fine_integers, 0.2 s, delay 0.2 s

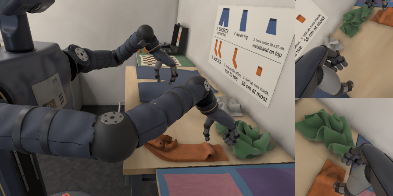R 659 102 207, 0 0 -100, 97 24 0, 48, tips 15 15 124, 21 79 125, 4 79 125, -13 79 122, -27 81 109. L 440 347 304, 0 0 -100, -100 10 0, 35, tips 15 -22 124, 21 -72 125, 4 -72 125, -12 -72 122, -28 -74 110. Base. Camera 511 -482 624, -16 88 -45, 98 19 4
65879,10244,20674,19360,24721,29,4848,1520,1520,12398,2070,7886,12525,416,7852,12488,-1257,7934,12177,-2742,8081,10905,44023,34710,30442,21093,-23277,-43,3515,1548,-2157,12448,2136,-7194,12516,390,-7151,12533,-1238,-7217,12164,-2767,-7373,10955,0,0,0

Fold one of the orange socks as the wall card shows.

66725,10589,19502,19361,24722,29,2597,1520,2720,12398,2069,7019,12437,417,7107,12500,-1257,6734,12177,-2757,7025,10916,44015,34724,30442,21094,-23273,-38,3560,1534,-2160,12450,2150,-7258,12555,383,-7123,12502,-1276,-7244,12112,-2798,-7292,10916,0,-1,1
